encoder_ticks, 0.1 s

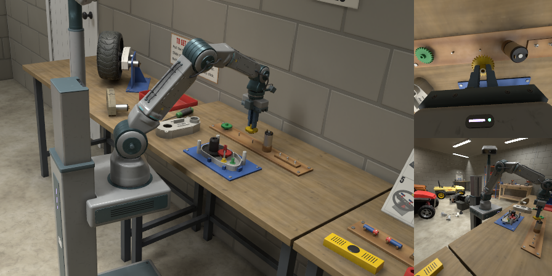R joints 15 34 28 86 -17 65 6, 615 39 106, 0 1 -100, 18 -98 -1, 13. Torso joints 448. Base. Camera -498 -1463 888, 47 78 -42, 87 -48 7
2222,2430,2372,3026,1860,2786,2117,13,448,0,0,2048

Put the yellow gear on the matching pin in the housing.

2276,2351,2383,3130,1885,2760,2092,0,448,0,0,2048
